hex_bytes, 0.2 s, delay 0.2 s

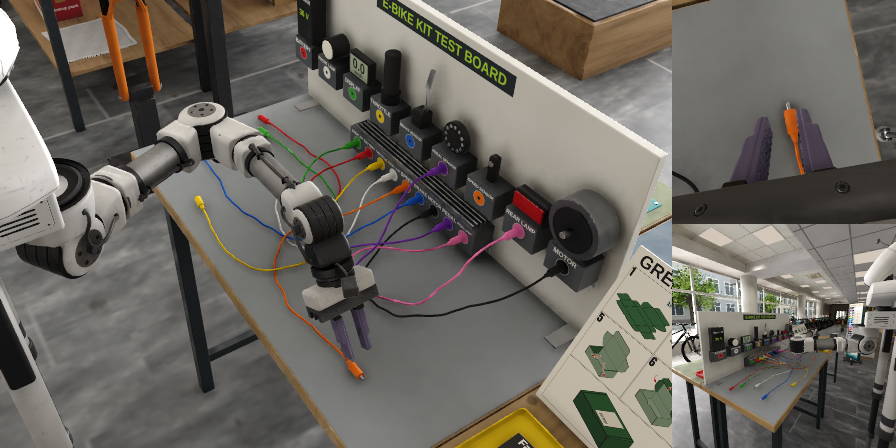R 34 974 789, 27 86 -42, -83 -1 -56, 25. Base. Camera 1036, 0 67 75, 100 0 0

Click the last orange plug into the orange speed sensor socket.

800800800800800800C6E800800800
